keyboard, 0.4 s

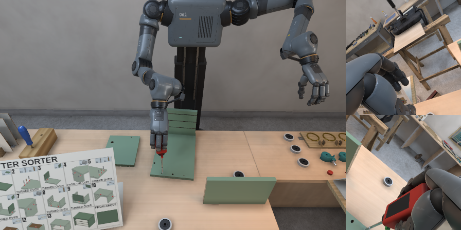R -37 618 602, -5 100 -4, 0 -4 -100, 35, tips 9 21 122, 26 70 124, 6 75 124, -14 67 121. L 538 492 727, 3 99 -11, -25 11 96, 36, tips 17 -21 124, 26 -73 125, 6 -73 124, -15 -74 121. Base. Camera 830, 0 62 78, 100 -1 0

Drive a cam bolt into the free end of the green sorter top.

R> a3 f2 w3 x15 ring 1 -3 -1
